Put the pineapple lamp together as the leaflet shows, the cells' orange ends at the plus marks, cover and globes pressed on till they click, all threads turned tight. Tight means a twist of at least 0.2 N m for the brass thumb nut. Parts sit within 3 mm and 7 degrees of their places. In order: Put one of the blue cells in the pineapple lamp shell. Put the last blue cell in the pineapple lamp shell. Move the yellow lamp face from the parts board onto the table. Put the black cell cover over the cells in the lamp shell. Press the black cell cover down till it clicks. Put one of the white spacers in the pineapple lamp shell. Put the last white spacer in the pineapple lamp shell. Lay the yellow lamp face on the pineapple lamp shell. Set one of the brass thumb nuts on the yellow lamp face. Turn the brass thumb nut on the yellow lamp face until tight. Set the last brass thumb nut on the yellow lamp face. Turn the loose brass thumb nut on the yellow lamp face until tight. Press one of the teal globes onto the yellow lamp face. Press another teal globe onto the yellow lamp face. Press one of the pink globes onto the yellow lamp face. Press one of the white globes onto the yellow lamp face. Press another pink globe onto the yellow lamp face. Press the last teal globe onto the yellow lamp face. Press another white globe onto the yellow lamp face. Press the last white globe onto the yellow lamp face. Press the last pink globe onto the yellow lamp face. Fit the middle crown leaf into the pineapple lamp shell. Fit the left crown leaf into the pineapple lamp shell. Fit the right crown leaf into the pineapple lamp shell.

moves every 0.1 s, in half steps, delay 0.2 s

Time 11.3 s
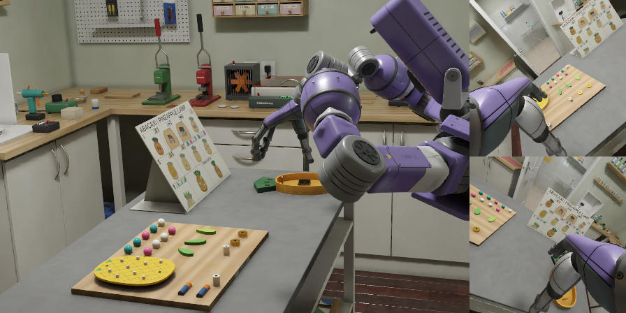C515 R559613740500600500410500544096t515488623i521606624m504606625r487607622e639601763 L522601628500600500590500456096t515512623i521394624m504394625r487393622e547587549

hold
R500492500 L500492500e492506507
R500476500e495490496 L503476500e487504513
R501458498502500501500e494476495 L503460500502500501500e484494518
R501446498e497462495 L501448498e485484522
R501444498e495458493 L500444500499500502500e483484528
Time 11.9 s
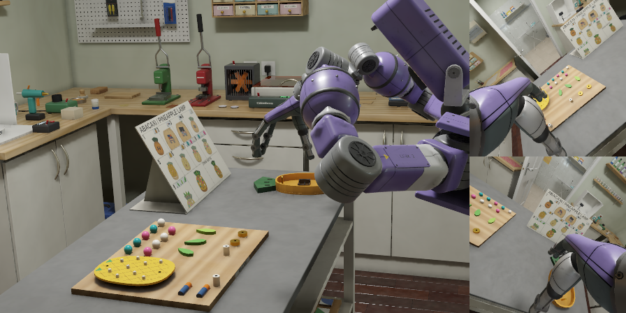C515 R560611740500600500410500544096t515488623i521606624m504606625r487607622e638600762 L523599628500600500590500456096t515512623i521394624m504394625r487393622e546587551

R500446500e499458492 L500448500e487480526
R499462502e508458493 L499462502e495480516
R499482502498500499500e511470493 L497482500500500497500e499492512
R499502502 L497500500e497508510
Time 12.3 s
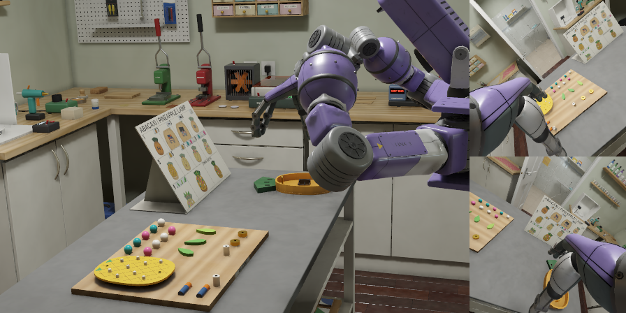C515 R560598740499600501410499544096t515488623i521606624m504606625r487607622e637591761 L523586628499600501590501456096t515512623i521394624m504394625r487393622e543584556

L497506500498500499500
hold
hold
hold
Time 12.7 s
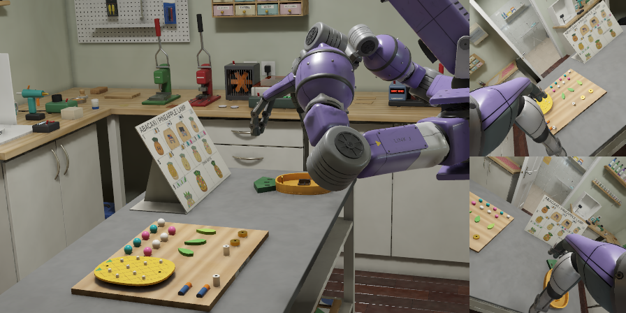C515 R559598740500600500410500544096t515488623i521606624m504606625r487607622e639588760 L522586628500600500590500456096t515512623i521394624m504394625r487393622e542584557

B501500502
B503501509
B506502520
B510503532
